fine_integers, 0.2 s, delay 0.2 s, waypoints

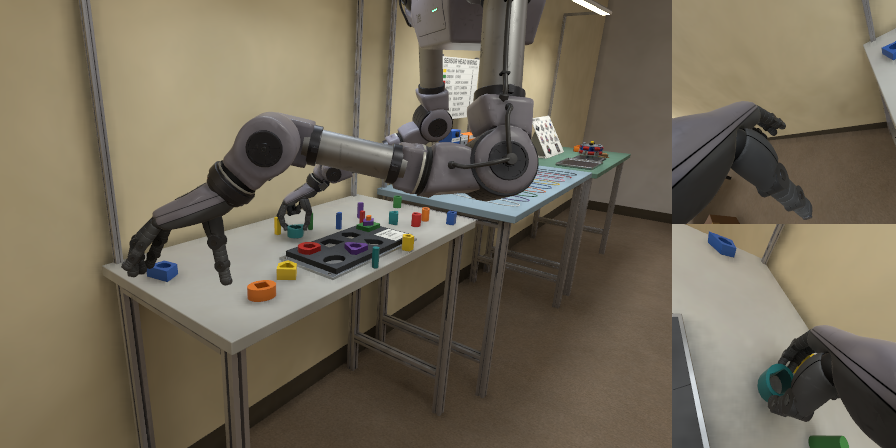R 347 -395 893, 0 0 -100, 99 -14 0, 42, tips 14 19 124, 23 76 125, 5 76 125, -11 40 62, -27 38 56. L 493 357 1074, 12 3 -99, -98 18 -11, 96, tips 15 12 123, 26 -105 124, 5 -106 125, -16 -106 122, -40 -102 103. Base. Camera 329 972 1340, -7 -95 -31, -100 7 2
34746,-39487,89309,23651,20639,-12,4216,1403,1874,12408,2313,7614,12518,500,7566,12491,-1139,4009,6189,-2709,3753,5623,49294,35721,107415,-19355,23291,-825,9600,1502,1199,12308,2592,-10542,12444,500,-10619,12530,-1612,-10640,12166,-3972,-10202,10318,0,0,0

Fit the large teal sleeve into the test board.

33120,-38890,92422,22453,21932,0,2766,1791,5157,11416,2212,5713,12118,500,5767,11991,-1139,4008,5921,-2708,3754,5485,49305,35749,107370,-19395,23263,-797,9600,1500,1195,12309,2591,-10540,12445,500,-10616,12531,-1612,-10641,12165,-3972,-10201,10319,-8,-1,2
